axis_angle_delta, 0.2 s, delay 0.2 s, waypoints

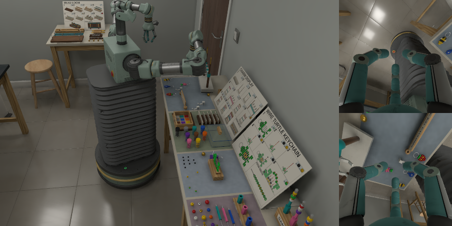R 455 -164 983, -6 -1 -100, -92 38 5, 36, tips 0 -26 147, 23 13 147, -22 13 147. L 327 318 1036, 0 0 -100, 76 -65 0, 32, tips 0 24 146, 21 -12 147, -21 -12 147. Base. Camera -397 -1591 1867, 35 72 -61, 91 -42 3

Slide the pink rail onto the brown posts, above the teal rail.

right position: 0.0 0.0 0.0; rotation: -0.72 -0.69 -0.03 0.5; gripper: 3.7; thumb: 0.0 0.0 0.0; index: 0.1 0.0 0.0; middle: 0.0 0.1 0.0
left position: 0.0 0.0 -0.1; rotation: 0.97 0.22 0.09 0.4; gripper: 3.3; thumb: 0.0 0.0 0.0; index: 0.0 0.0 0.0; middle: 0.0 0.0 0.0
base: -3.8 -10.3 3.1
